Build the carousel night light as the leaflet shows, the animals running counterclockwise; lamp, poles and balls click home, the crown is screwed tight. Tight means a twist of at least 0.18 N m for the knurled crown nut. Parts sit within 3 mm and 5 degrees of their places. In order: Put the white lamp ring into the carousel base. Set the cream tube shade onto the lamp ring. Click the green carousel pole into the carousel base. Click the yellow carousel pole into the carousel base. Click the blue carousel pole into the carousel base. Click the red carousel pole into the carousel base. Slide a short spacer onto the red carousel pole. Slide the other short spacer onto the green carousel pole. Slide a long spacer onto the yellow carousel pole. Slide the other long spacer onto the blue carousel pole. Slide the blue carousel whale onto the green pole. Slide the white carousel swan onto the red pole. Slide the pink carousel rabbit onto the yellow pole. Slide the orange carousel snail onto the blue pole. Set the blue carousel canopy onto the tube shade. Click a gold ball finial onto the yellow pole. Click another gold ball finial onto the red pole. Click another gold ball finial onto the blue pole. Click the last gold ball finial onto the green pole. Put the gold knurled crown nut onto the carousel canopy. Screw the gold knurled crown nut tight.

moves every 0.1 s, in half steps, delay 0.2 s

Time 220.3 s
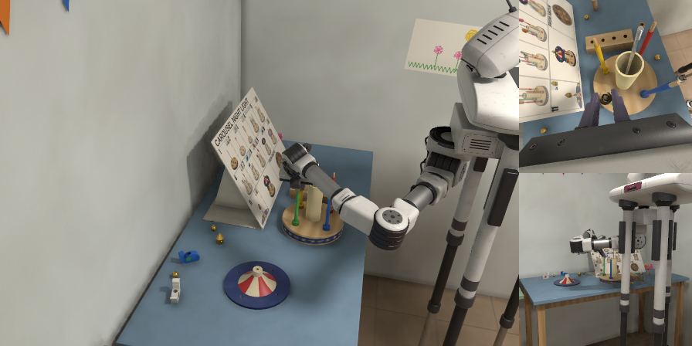C531 R541730613513582555597500477021e591697513

R500512500
R500532500
R500552500
R500566500
R499574499
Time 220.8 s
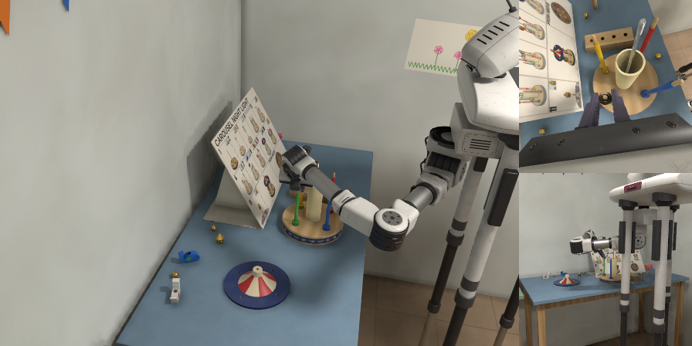C531 R541732613513582555597500477021e592699513

R499578499
R499576499
R499566499
R499556499499500501500
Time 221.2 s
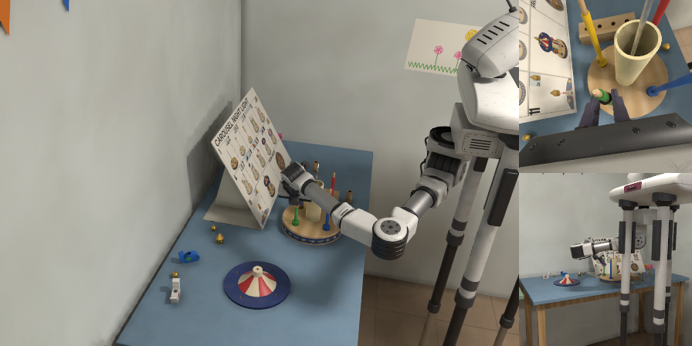C531 R541748613513582555597500477021e593706514

R499540499
R499526499
R499514499
hold
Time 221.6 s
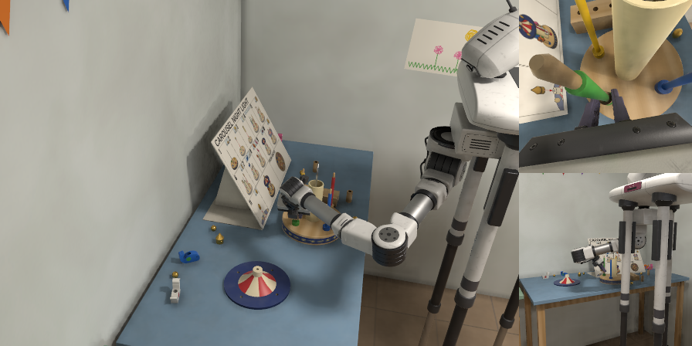C531 R541760613513582555597500477021e594712514

R499502499
hold
hold
R499500499500500500512
hold
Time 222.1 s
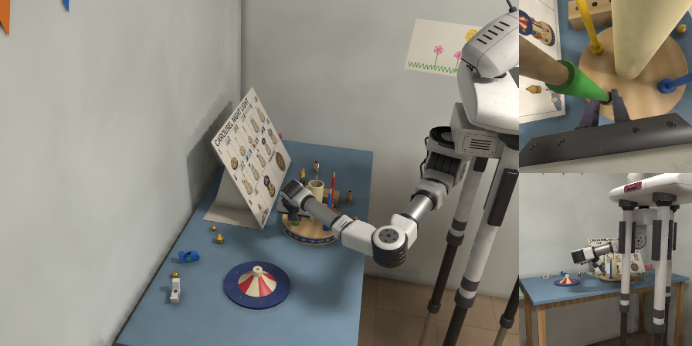C531 R541762613513582555597500477021e595713514

hold
hold
hold
hold
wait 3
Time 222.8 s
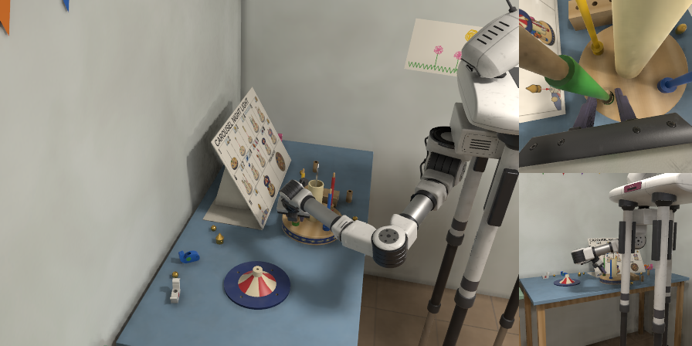C531 R541763613513582555597500477033e595713514

R500498500
R499494496
R496484490
R497474484
R496458477
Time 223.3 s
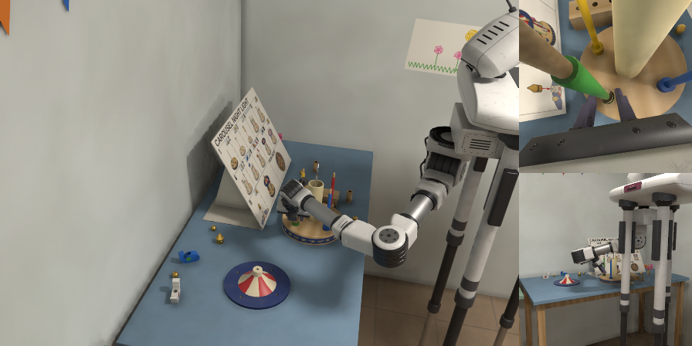C531 R541762612513582555597500477033e595713514

R493442474
R494428476
R495418483
R498408491
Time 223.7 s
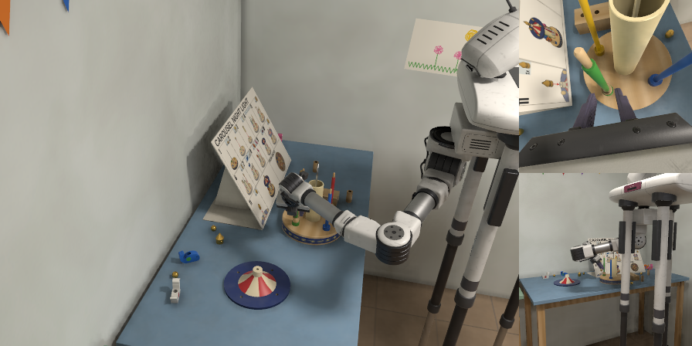C531 R540751607513582555597500477033e596708512

R499402501500502500510
R498410515500506500500
R494424532500510500500
R491448556500514500500
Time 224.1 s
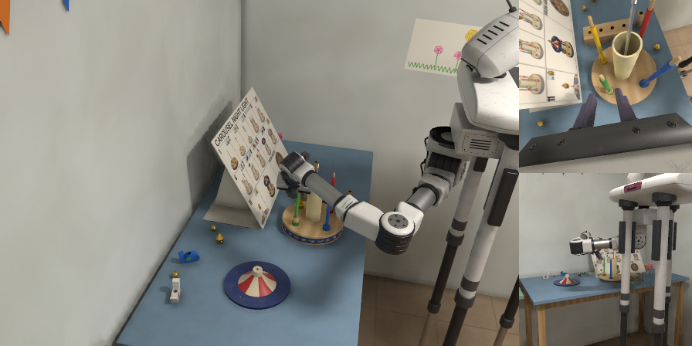C531 R539734606513583555597501477033e595698511

R489468577500518500500
R487486593500524500500
R489496601499526501500
R493500606499526501500
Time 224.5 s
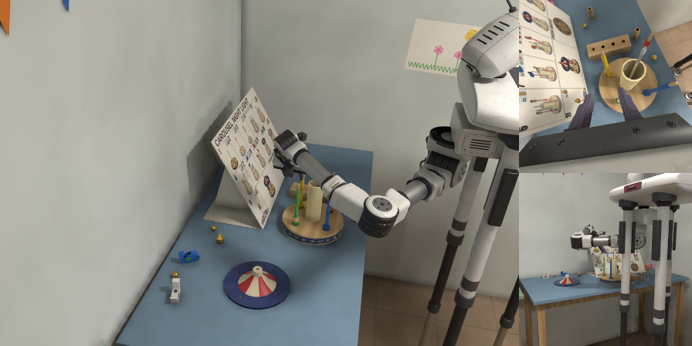C531 R537722617518583553594500467043e584691519

R497500605499528501500
R502502601499528501500
R506502599499526501500
R512500600499526501500
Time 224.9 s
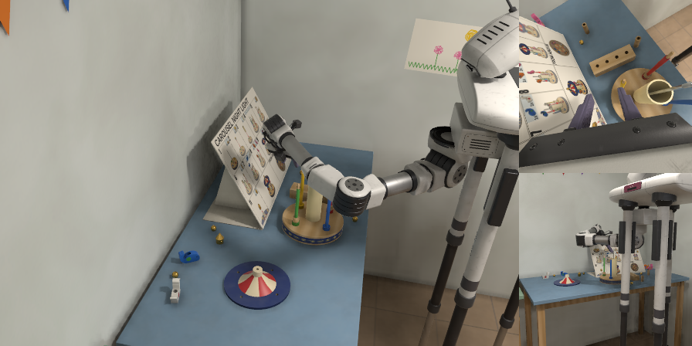C531 R536721642530584546584500446043e570689539

R516500604500528503500
R521502605500530503500
R528504603499530501500
R533508599499528501500
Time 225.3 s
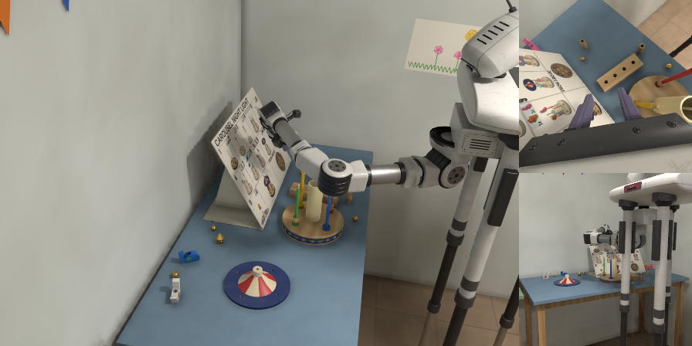C531 R538721663538584538571500430043e561688561

R535516595500526503500
R535530587500526503500
R538544581500524503500
R541556576500522503500
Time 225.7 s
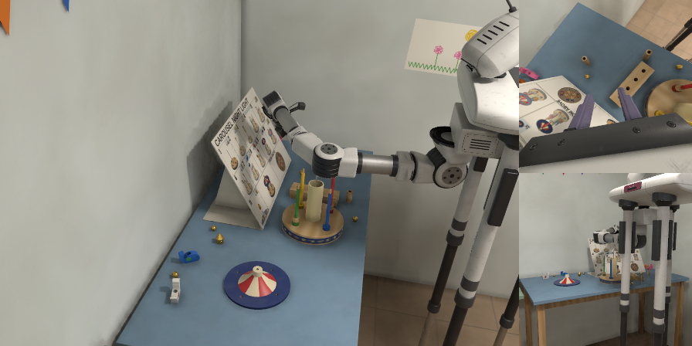C531 R545724685544585529555500416043e559687585

R542564570500522503500
R543568569499520501500
R545568568499520501500
R546566563501520501500
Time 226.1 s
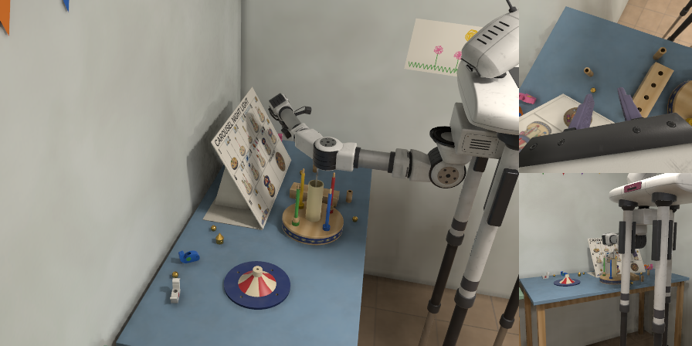C531 R552734699547586521541500409043e562691604

R546562558501518501500
R545558556500518503500
R544554552500516503500
R536544543501514501500
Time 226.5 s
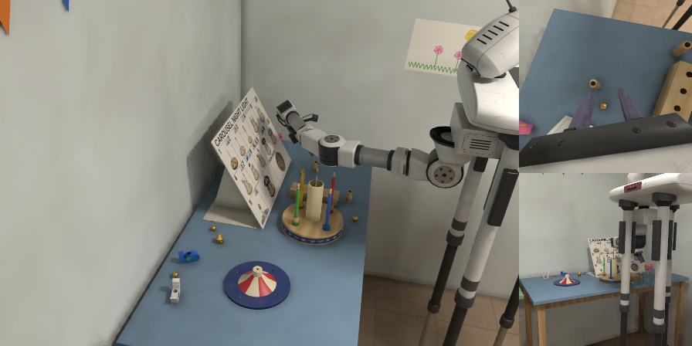C531 R563750714549586513526500403043e568697621

R527532530501510501500
R515518516
R507508507500502500500
hold
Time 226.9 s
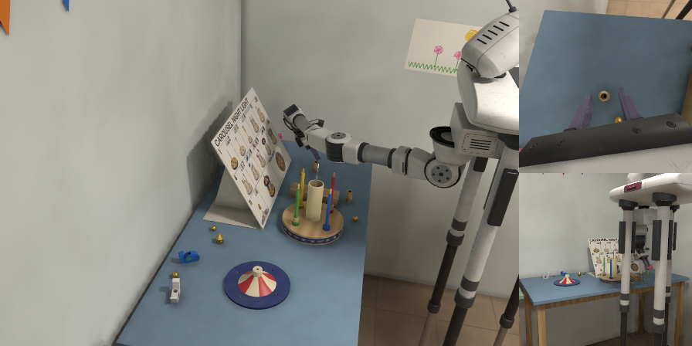C531 R570758722550586508516500401043e576701634

R501500501
hold
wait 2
R499504501
R500510503
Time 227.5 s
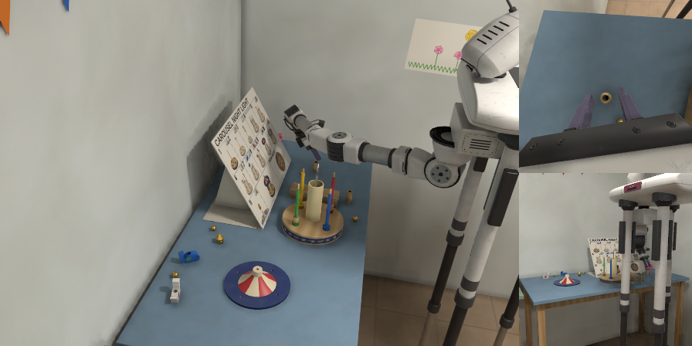C531 R571759723550586508516500401043e577701636

R501522504
R498534504
R498540504
R500540503
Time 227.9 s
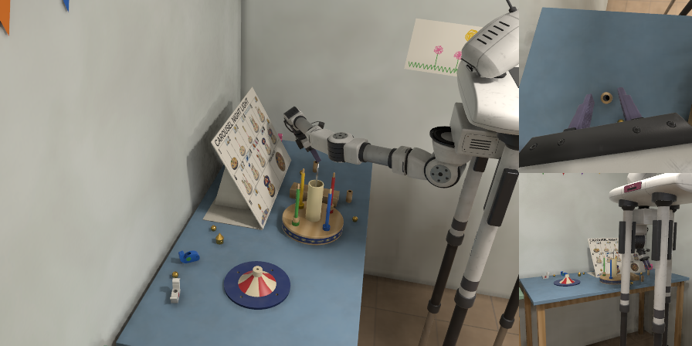C531 R571761723550586508516500401043e578702637

R500530500
R500520500
R500510500
hold
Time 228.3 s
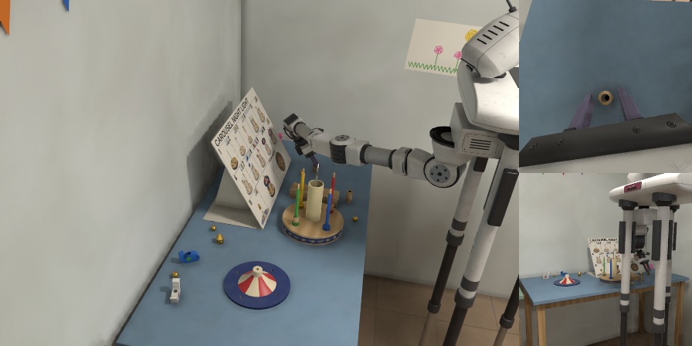C531 R571770724550586508516500401043e581705639

hold
hold
R499500501500500500460
R500500500500500500460
R501500501500500500460
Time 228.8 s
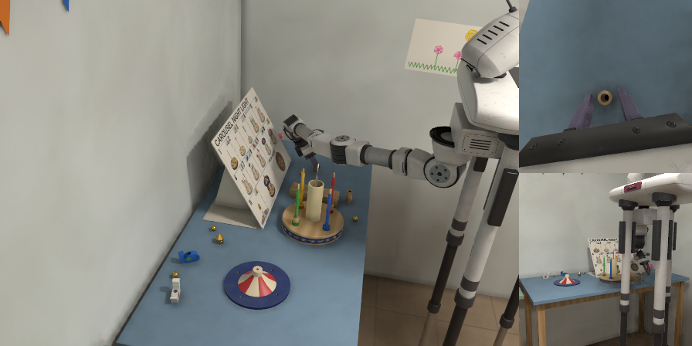C531 R571770724550586508516500401043e581706639

hold
R500500500
R499500499500500500471
hold
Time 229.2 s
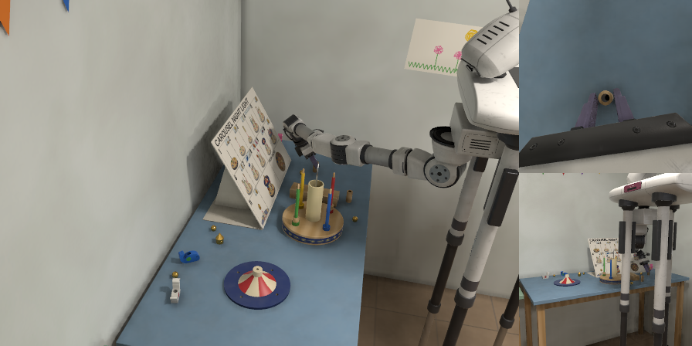C531 R571770724550586508516500401023e582706640

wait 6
R501498501
R500490500
R500482500
R497468494
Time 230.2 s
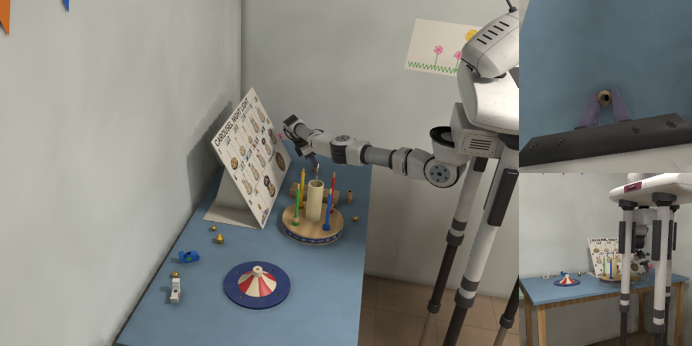C531 R571770724550586508516500401022e582706640

R496458487
R490448471500498500500
R485442457
R479444441500498500500
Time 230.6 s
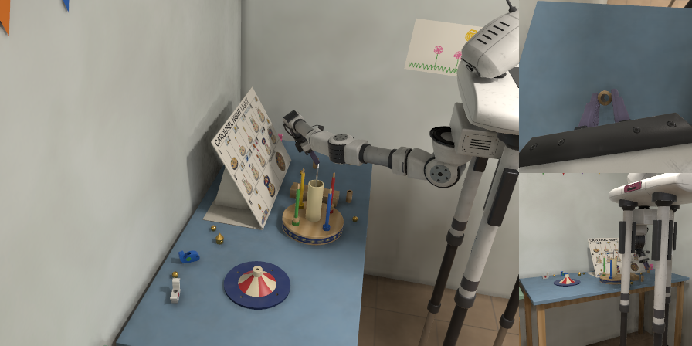C531 R570764723549587508516500401022e578703636

R476450428500498500500
R470450416499496499500
R468450410499496499500
R467450406500496497500
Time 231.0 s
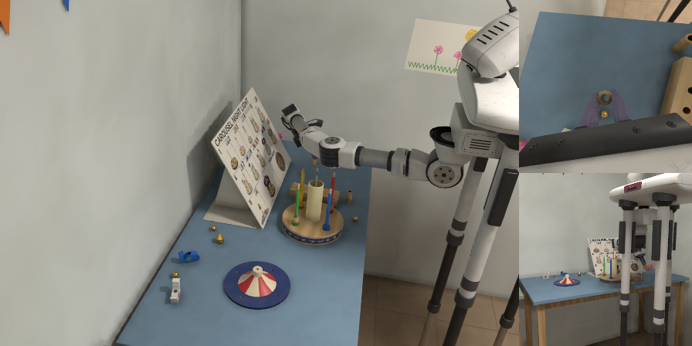C531 R566753711548587509518501402022e568699620

R468450405
R469452409499496499500
R471456413e487474420
R469454412500496500500
